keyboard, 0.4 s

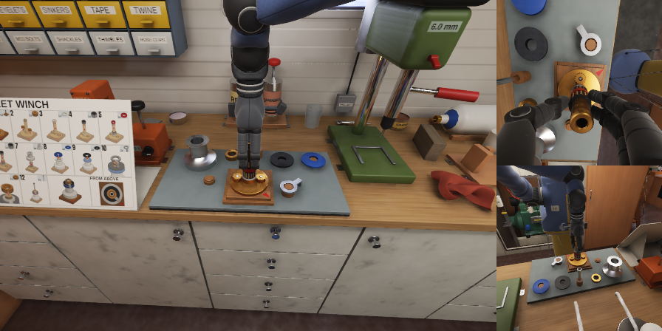R 3 368 485, 0 100 -2, -4 -2 -100, 31, tips 0 -28 176, 15 25 178, -15 26 178. Camera 499, 0 63 77, 100 0 0

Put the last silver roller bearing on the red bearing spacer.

> f2 x15 thumb 0 -1 1 index 0 0 1 middle 0 0 1
